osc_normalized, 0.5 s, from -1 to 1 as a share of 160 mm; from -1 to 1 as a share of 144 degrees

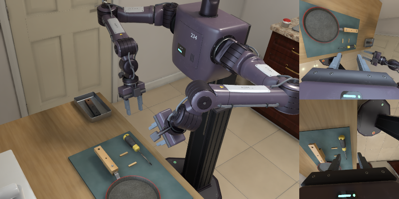R 376 -4 176, -3 29 -96, -100 -10 0, 52. L 460 294 311, 6 -59 -81, 8 -80 59, 50. Base. Camera 925 927 1042, -45 -67 -60, -86 51 7

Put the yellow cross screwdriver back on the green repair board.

[-0.009, -0.005, -0.003, 0.000, 0.000, 0.000, 0.05, -0.002, -0.004, 0.002, 0.000, 0.000, 0.000, 0.10, 0.000, 0.000, 0.000]
